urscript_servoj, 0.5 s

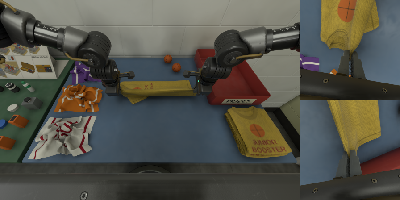R joints 108 32 -121 118 -62 -15 82, 532 -234 877, 33 0 -94, 94 0 33, 4. L joints 107 21 -118 116 -65 -15 -87, 527 158 877, 33 0 -94, -94 0 -33, 6. Torso joints 672. Base. Head 0 54. Camera 123 0 1358, 58 0 -81, 0 -100 0
servoj([1.8896, 0.5637, -2.1053, 2.0618, -1.0881, -0.2616, 1.4397]) # right
rq_move(246) # right
servoj([1.8654, 0.3625, -2.0540, 2.0317, -1.1298, -0.2532, -1.5212]) # left
rq_move(242) # left
set_torso([0.672])
set_base([0.000, 0.000, 0.0000])
set_head([-0.0014, 0.9489])

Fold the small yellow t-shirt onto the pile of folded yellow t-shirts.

servoj([1.8055, 0.5587, -2.1556, 2.2334, -1.0946, -0.6020, 1.5945]) # right
rq_move(255) # right
servoj([1.8012, 0.2995, -2.1274, 2.2001, -1.1808, -0.5688, -1.2872]) # left
rq_move(246) # left
set_base([0.000, 0.000, 0.0005])
set_head([-0.0024, 0.9489])
